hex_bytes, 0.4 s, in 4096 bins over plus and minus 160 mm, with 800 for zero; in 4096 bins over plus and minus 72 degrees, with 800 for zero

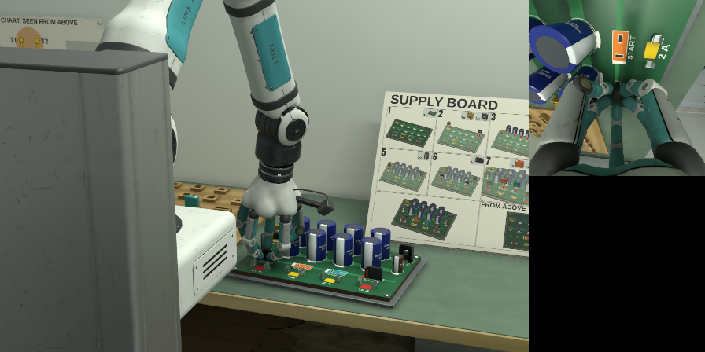R -4 571 1401, -12 98 18, -97 -7 -24, 26, tips 0 -23 146, 19 -5 145, 11 15 146, -13 17 145, -17 -7 146. Base. Camera 607, 0 30 96, 100 1 0

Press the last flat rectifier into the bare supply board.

7878325D2800800800CB78007E57FD8008008008008008008117F980680C80F807800800800
